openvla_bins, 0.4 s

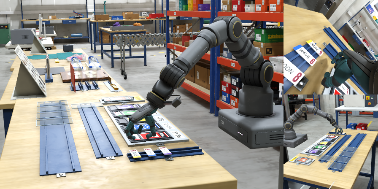R -3 138 1318, 2 98 21, -98 7 -21, 19, tips 14 17 91, 14 62 92, 5 36 62. Base. Camera 423, -2 -98 -20

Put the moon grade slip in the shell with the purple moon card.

130 130 124 128 128 128 62 128 128 128 128 128 128 128 128 128 128 128 128
